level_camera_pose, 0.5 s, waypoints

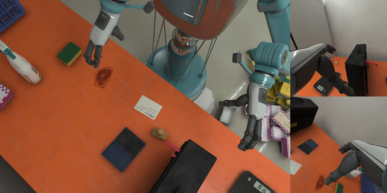R -109 631 373, 0 100 0, -65 0 -76, 96, tips 15 -12 123, 21 106 124, 4 106 125. L 242 678 158, -53 75 -40, -15 38 91, 96, tips 15 29 113, 21 -122 113, 4 -123 115. Camera 1842, 0 94 34, 100 0 0
R473658343500600500435500424096t500500500i500500500m500500500 L561670289447575460485538591096t500500500i500500500m500500500

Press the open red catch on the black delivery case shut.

L557674286443556440453537580096
